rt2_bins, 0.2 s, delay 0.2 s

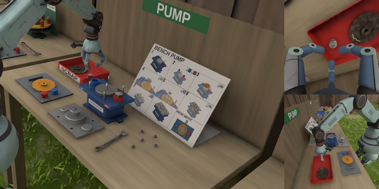R 569 197 74, 1 0 -100, 83 56 1, 41, tips 0 -29 133, 24 14 133, -25 14 132. Base. Camera -324 -1022 758, 64 60 -48, 73 -68 12

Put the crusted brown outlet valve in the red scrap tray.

0 118 99 146 127 129 137 180 128 128 128 128 128 128 128 128 128 128 128 128
